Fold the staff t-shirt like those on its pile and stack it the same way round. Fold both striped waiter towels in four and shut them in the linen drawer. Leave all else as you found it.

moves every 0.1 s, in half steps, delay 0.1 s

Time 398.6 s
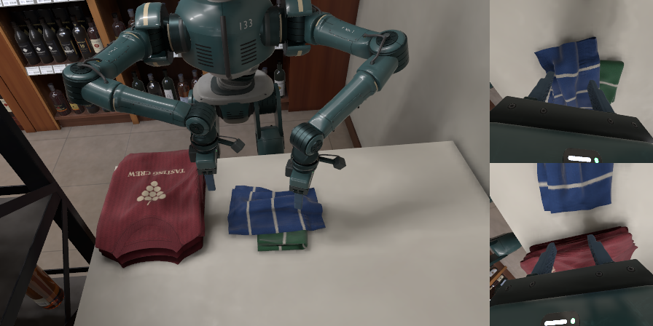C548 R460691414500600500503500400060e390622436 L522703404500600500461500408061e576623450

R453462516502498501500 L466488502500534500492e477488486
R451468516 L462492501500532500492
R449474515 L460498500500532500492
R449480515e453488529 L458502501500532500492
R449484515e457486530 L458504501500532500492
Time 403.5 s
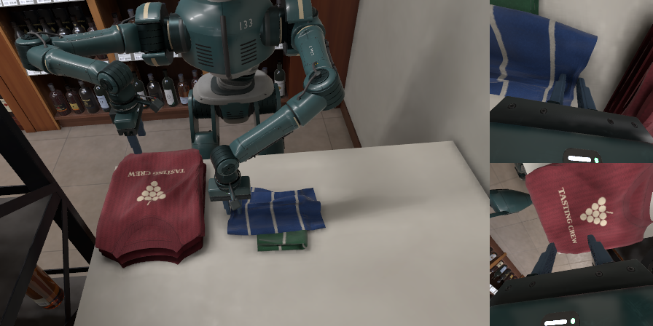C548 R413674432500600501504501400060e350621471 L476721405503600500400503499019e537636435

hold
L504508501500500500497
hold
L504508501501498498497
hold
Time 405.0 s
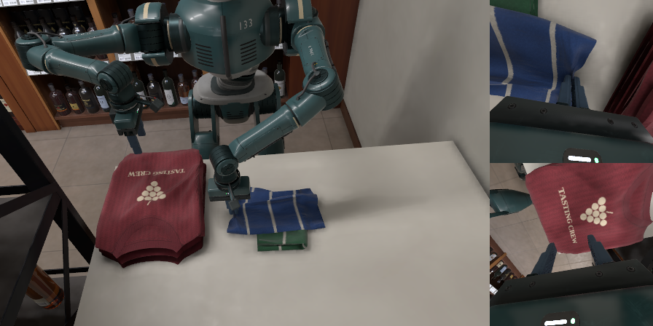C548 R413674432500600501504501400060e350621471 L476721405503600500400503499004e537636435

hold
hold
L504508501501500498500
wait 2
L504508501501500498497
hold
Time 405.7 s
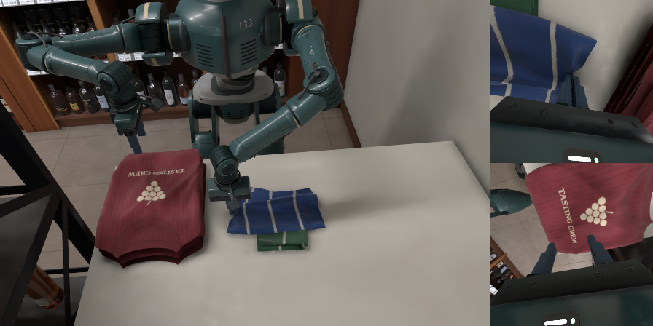C548 R413674432500600501504501400060e350621471 L476721405503600500400503499003e537636435

hold
hold
hold
L506502502501500503500
L508494502501500504500
L508484501501500509500
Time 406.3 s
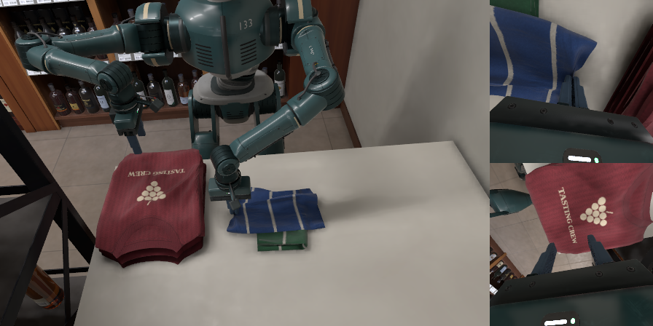C548 R414674432500600501504501400060e350621471 L477721405502600500400502499002e538636435

L508476501501500511500
L508472501500500515500
L510474501498500518500
L510478501499500516500
L506484500501500511500
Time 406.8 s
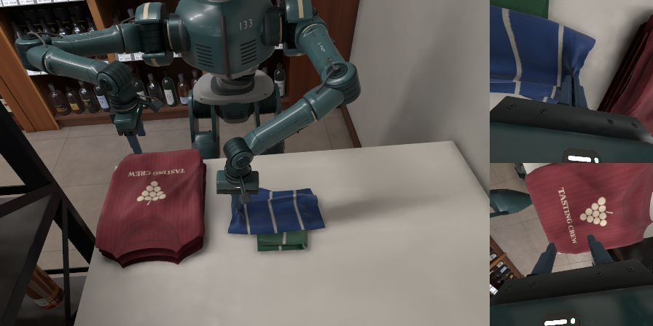C548 R414674432500600501504501400060e350621471 L479714406488599500401488499002e549634437

hold
hold
hold
L500500500499500502500
hold
hold
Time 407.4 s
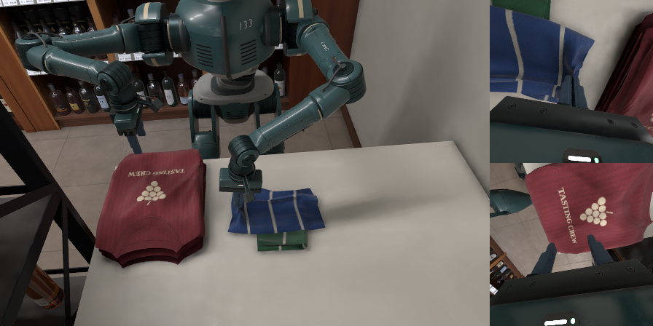C548 R414674432500600501504501400060e350621471 L479713406486599500401486499002e551634437

hold
hold
L492510499501500492500
L485520500501500484500
L482524498500500481500
L484522497499500483500
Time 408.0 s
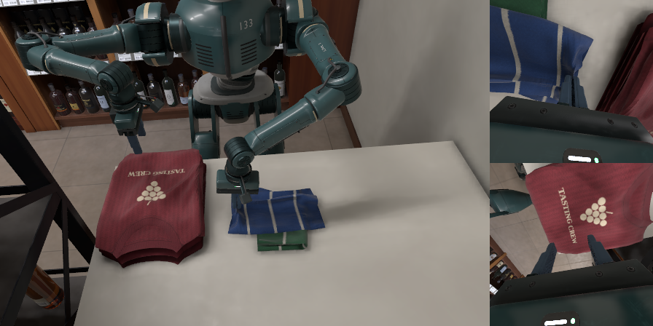C548 R413674432500600501504501400060e350621471 L477716405493600500400493499002e543635435

L490512499499500489500
L496504501
hold
hold
hold
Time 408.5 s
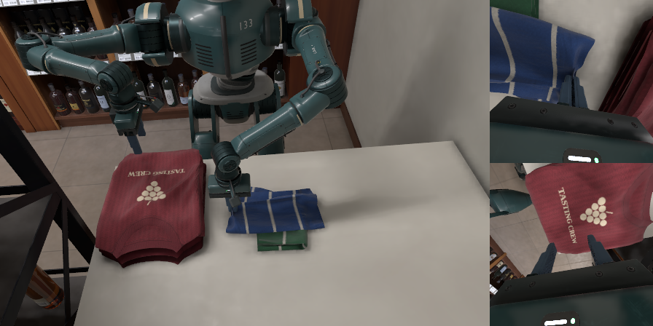C548 R414674432500600501504501400060e350621471 L475718405500600500400500499002e539635435

L500500500501500498540
L503496499501500498540
L505494497501500498540
L504496499500498500533
hold
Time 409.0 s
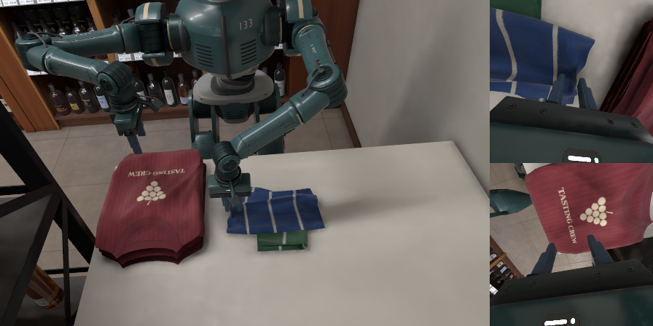C548 R414674432500600501504501400060e350621471 L476717405501600500400501499039e539635435

L500500500500500500500
hold
hold
L500502500
L509518499500504500500
L518532497500508500500
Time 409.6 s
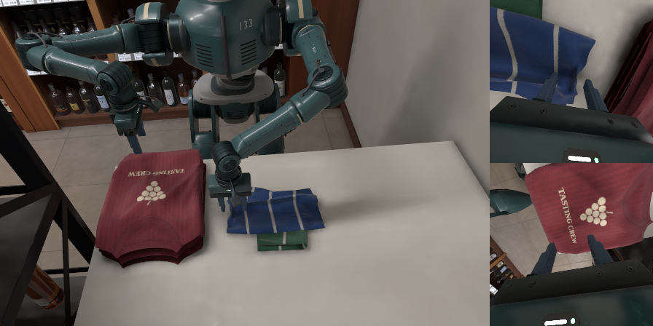C548 R413674432500600501504501400060e350621471 L476718405501600500400501499050e539635435

L515528499500506500500
L506516500
hold
hold
L502510501
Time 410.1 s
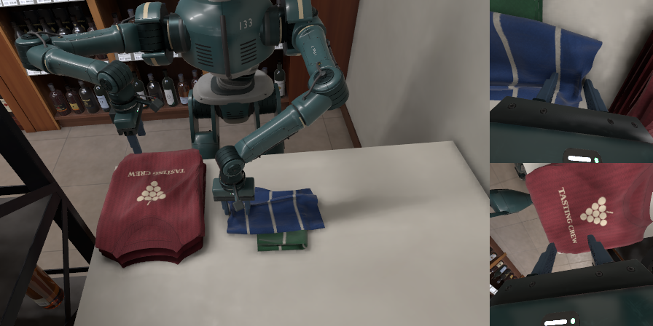C548 R413674432500600501504501400060e350621471 L478721405501600500400501503049e540637435

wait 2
L504508501500502500497
hold
L500508500499500502497
hold
L499508502502500501497
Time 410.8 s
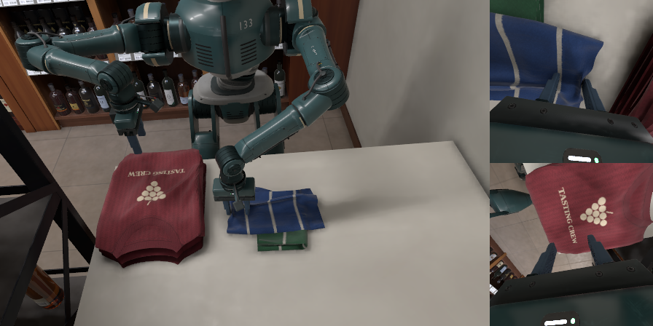C548 R414674432500600501504501400060e350621471 L479721405502600500400502503044e540637435

hold
L497508501499500502497
hold
L497508501501500503497
hold
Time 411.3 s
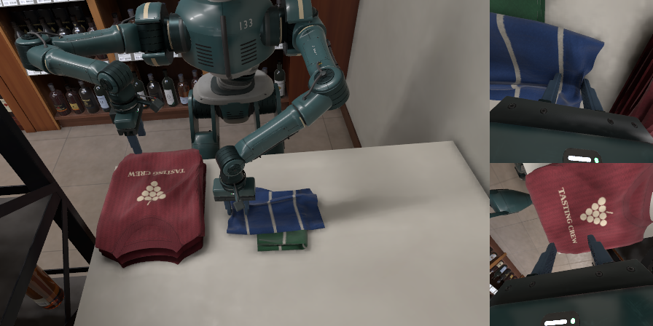C548 R414674432500600501504501400060e350621471 L479721405502600499400502503036e540637435

L497508501499500502497
hold
L497508501502500501497
hold
L497508503499500502497
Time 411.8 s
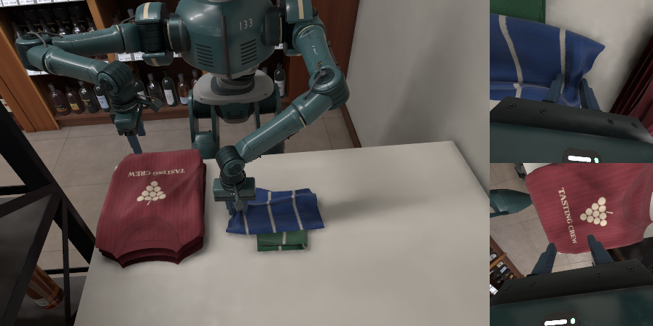C548 R414674432500600501504501400060e350621471 L479721405502600500400502503031e540637435

hold
L497508503501502503497
hold
L497508501502500501497
hold
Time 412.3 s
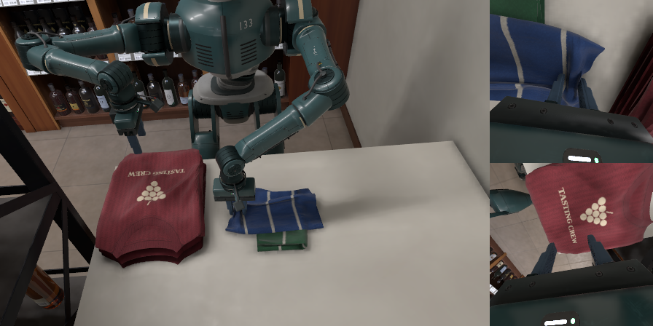C548 R414674432500600501504501400060e350621471 L479721405502600500400502503024e540637435

L497510501499500502497
hold
L499508502499500502497
hold
L497508503502500501497
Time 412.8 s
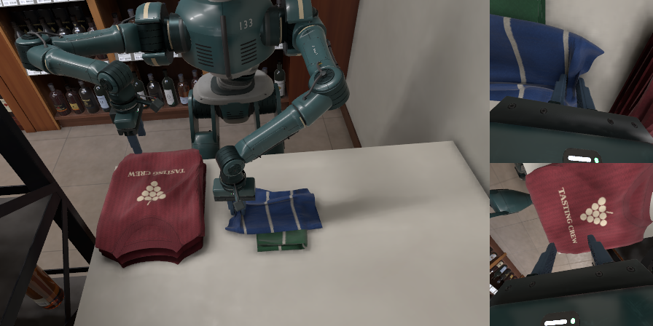C548 R414674432500600501504501400060e350621471 L479721405502600499400502503020e540637435

hold
L499508502502500501497
hold
L499508502500500500497
hold
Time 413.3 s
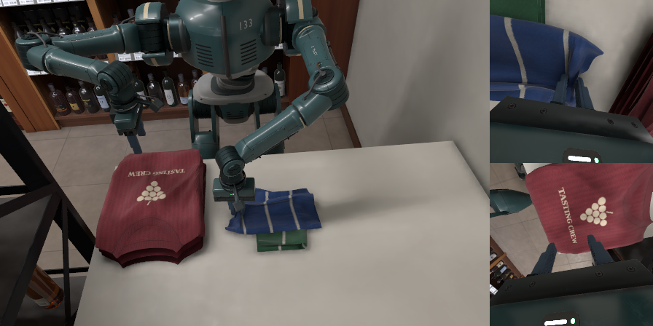C548 R413674432500600501504501400060e350621471 L479721405502600500400502503015e540637435

L499510502500500500497
hold
hold
hold
L499508502502500501494
hold
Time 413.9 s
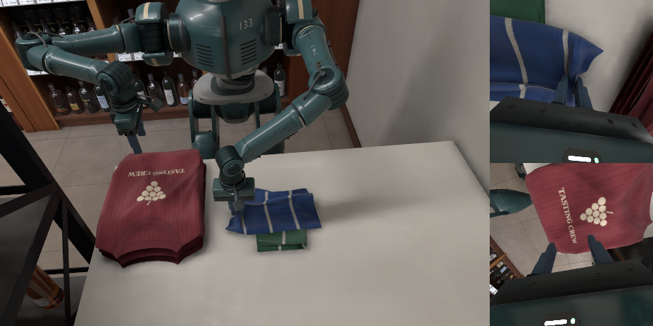C548 R413674432500600501504501400060e350621471 L478721405502600500400502503012e540637435

hold
hold
L501508503500500500495
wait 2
L501502503502498501500
L503494503501498503500
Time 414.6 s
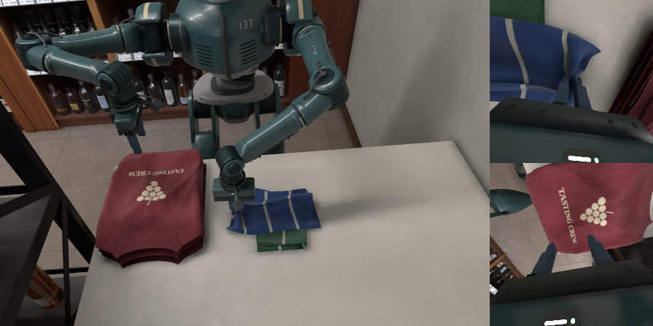C548 R413674432500600501504501400060e350621471 L478721405501600500400501503011e540637435

L508480502500496506500
L510470501501496509500
L510468501500498515500
L512470502498498518497
L515470500500498519497
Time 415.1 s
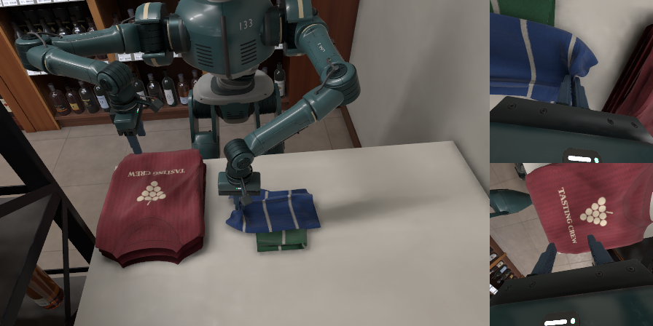C548 R413674432500600501504501400060e350621471 L481714405491600499400491500005e550634437

L516470501500498519500
L518472502500498519500
L519474500500498521500
L521474500500498521500
L521476500500498519500
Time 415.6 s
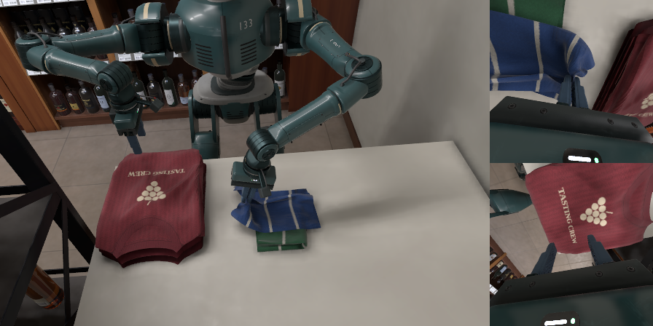C548 R414674432500600501504501400060e350621471 L486707405473596499404473498004e564633442

L521476500500498519500
L521476500500498519500
L516480501501498517500
L512486502501498511500
L506492500
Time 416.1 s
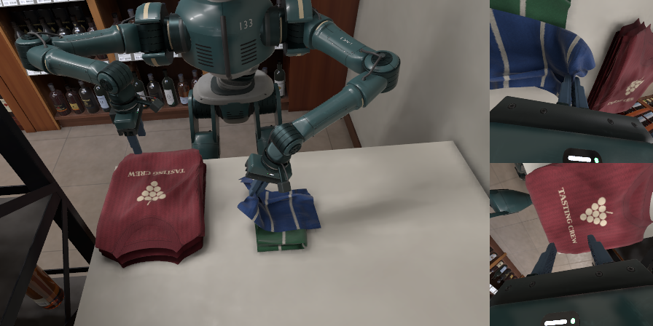C548 R414674432500600501504501400060e350621471 L491701405458591498409458496004e575635448

L501496498499500502500
hold
L500502500
hold
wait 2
L508494501501500504500
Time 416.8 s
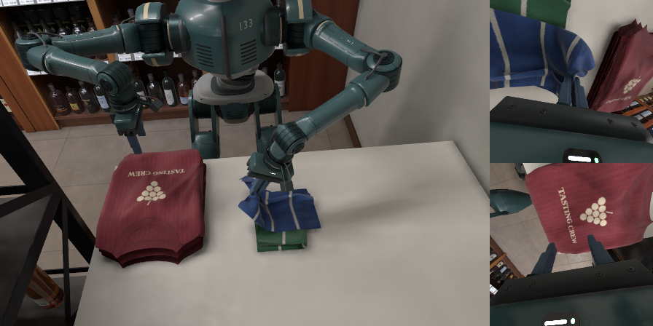C548 R413674432500600501504501400060e350621471 L491701405458591498409458496004e575635448

L515488499501500509500
L523484499500500515500
L530480499498500518500
L536478499500500521500
L538482499500500519500
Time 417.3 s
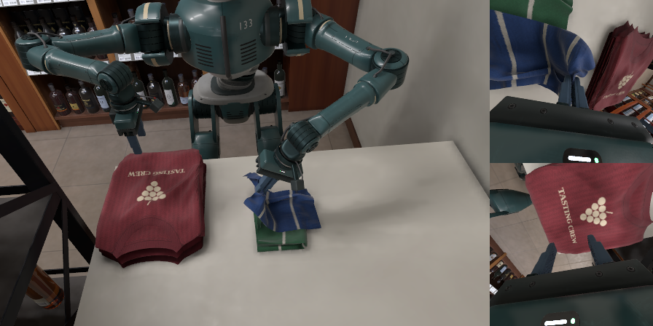C548 R414674432500600501504501400060e350621471 L497697405448585498415447496004e584637455

L538492499499500516500
L538502499499502516500
L540506498500500515500
L540508498500500515500
L538512499500500513500
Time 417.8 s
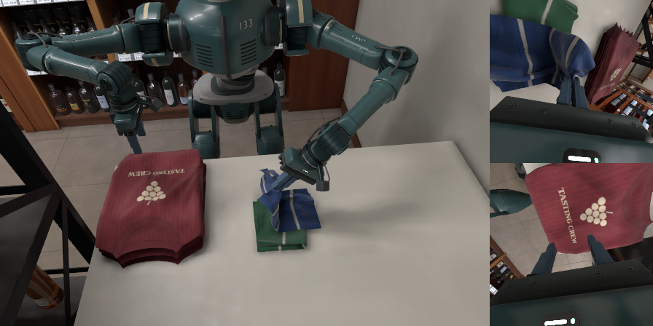C548 R414674432500600501504501400060e350621471 L509696405434575497425434497004e592642464

L536518499501500511500
L534522498501500509500
L534526500499498508500
L532526500499498508500
L532524500500500506500
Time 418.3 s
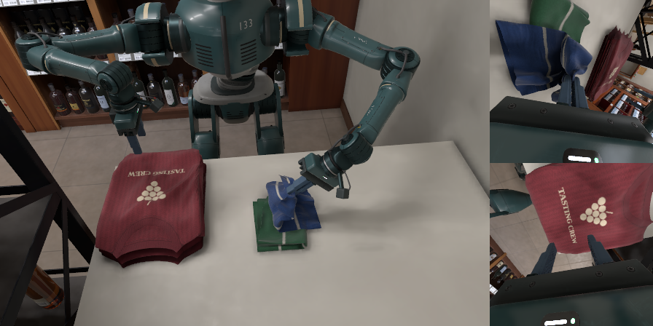C548 R413674432500600501504501400060e350621471 L517701405428570497430428496004e595646469

L525522500501500504500
L519516500501498504500
L511508499
hold
hold
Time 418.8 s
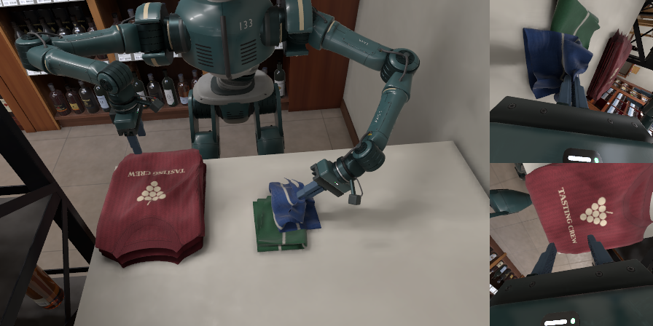C548 R414674432500600501504501400060e350621471 L523705404426567497433426495004e596648471

hold
hold
L504510499501502498500
L511520499502502494500
L511516499
hold
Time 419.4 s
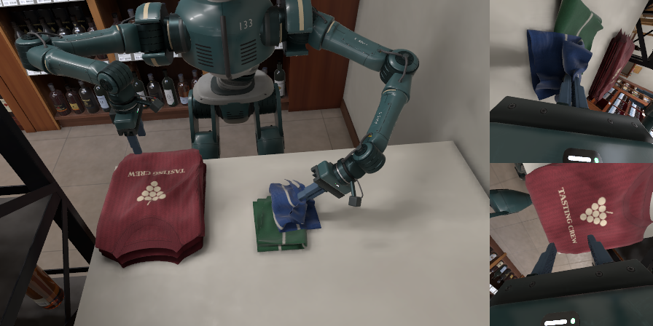C548 R413674432500600501504501400060e350621471 L524708404427569498431427495004e595649471

hold
hold
hold
L500500500499500496540
L500500500499500491540
L502500501500500487540
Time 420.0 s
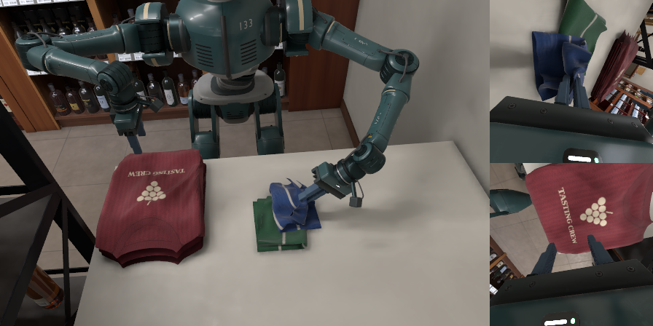C548 R414674432500600501504501400060e350621471 L524708404430571498429430496018e595648470

L502500501501498484537e499480491
L502498501500498481500
L502498501499500483500
L504500501501500484500
L506502500502500482500
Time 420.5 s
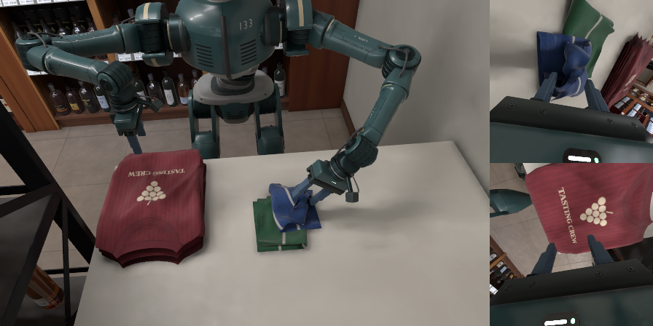C548 R414674432500600501504501400060e350622471 L525708404442581497419442495055e595643468

L506504500500500481500
L506504500500500481500
L508504501502500482500
L506502500501500484500
L506504502501500484500
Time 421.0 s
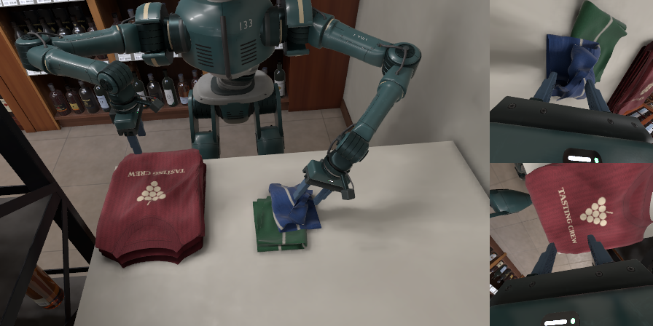C548 R414674432500600501504501400060e350621471 L527709405458591498409458495055e593640465

L508502501502500482500
L510504501502500482500
L513504500499500483500
L519506500499500483500
L523506501500500485500
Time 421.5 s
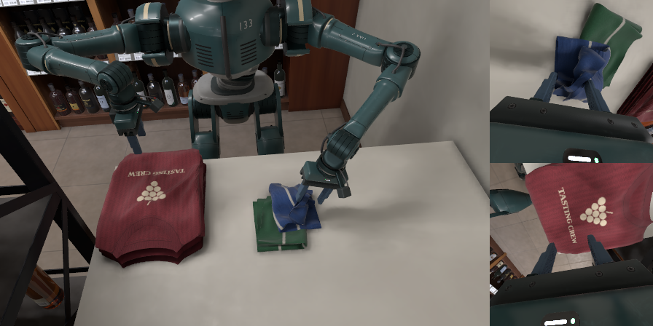C548 R414674432500600501504501400060e350621471 L531710405473596498404473495055e591638463

L525506502502500488500
L525506502502500488500e499488497
L525508500500500487500
L523506499500500487500
L518506502501500490500
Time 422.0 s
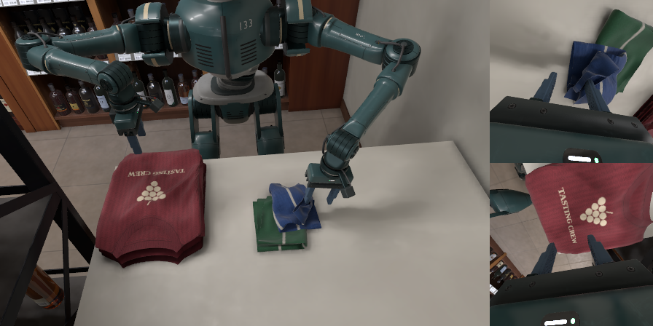C548 R413674432500600501504501400060e350621471 L537712405483599499402483495055e591636462

L515504500500500494500
hold
hold
hold
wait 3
L508486501500502494520
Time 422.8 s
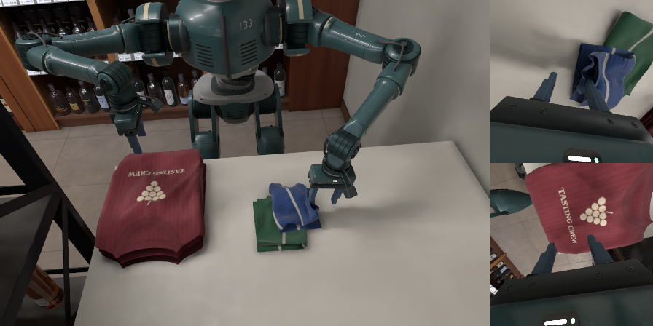C548 R414674432500600501504501400060e350622471 L539712405487599499401487495055e591635462

L514470502501506490500
L508460501501516490500
L498462499499524489500
L488468498499530491500
L482474498500532494500
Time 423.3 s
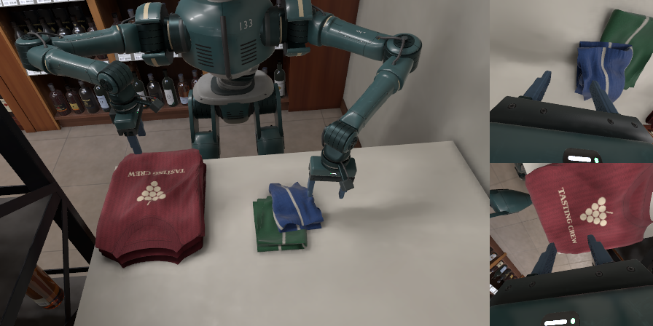C548 R413674432500600501504501400060e350622471 L539703405496600500401496514075e590631461

L478476497499534496500
L477478499499534496500
L477478499499532496500
L476480497499532496500
L473486498499534496500
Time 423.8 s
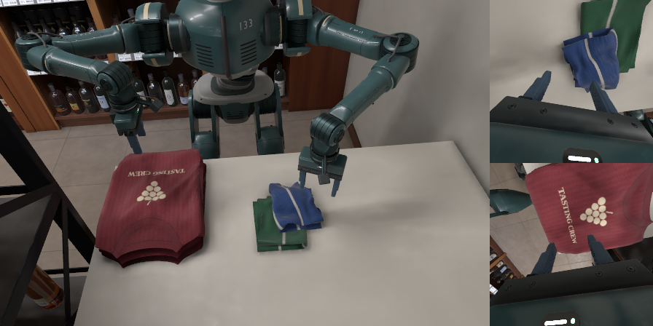C548 R414674432500600501504501400060e350621471 L533697404499600500409499542075e586628457

L475492498499534497500
L475496498500534500500e485494487
L475500498500532500500e485494487
L473502498500532500500e483496486
L471502497500534500500
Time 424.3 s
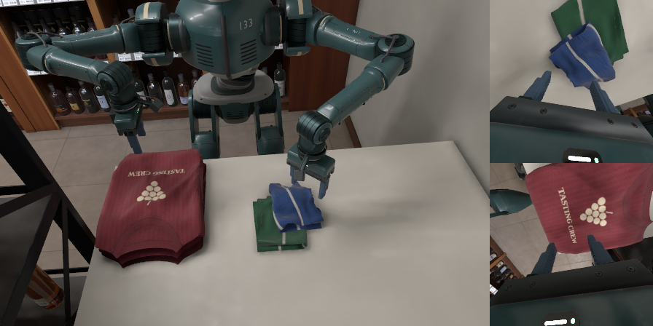C548 R414674432500600501504501400060e350621471 L525696404500600500429500570075e581627453

L471500497500534500500
L473500498500532500500
L473502498500532500500
L473502498500534500500
L473502498500534500500
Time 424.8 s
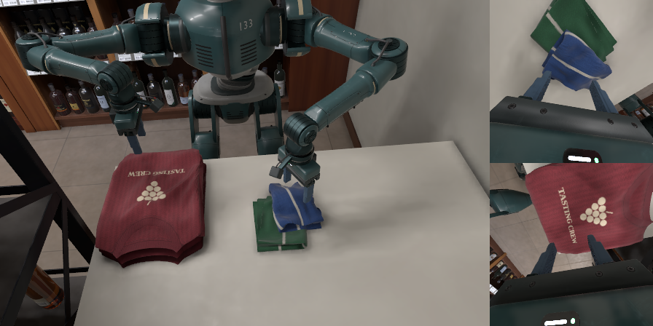C548 R413674432500600501504501400060e350622471 L518696403500600500455500589075e577628449

L473502498500534500500
L473504500500534500500
L475506498500532500500
L473520498500532500500
L471534497500530500500
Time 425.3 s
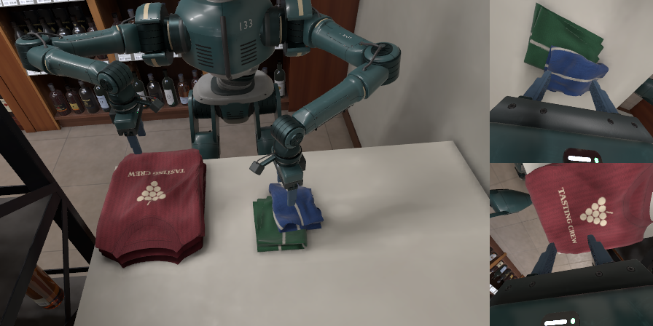C548 R414674432500600501504501400060e350622471 L511699403500600500481500598075e572629446

L475540498500526500500
L482536498500518500500
L490520499500510500500
L497506501
hold
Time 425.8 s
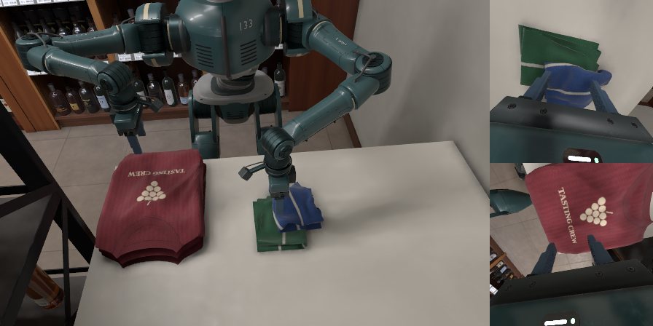C548 R414674432500600501504501400060e350622471 L507706403500600500496500600075e568633444

hold
L500502500
L500512500
L500524500
L501536498
L501544498
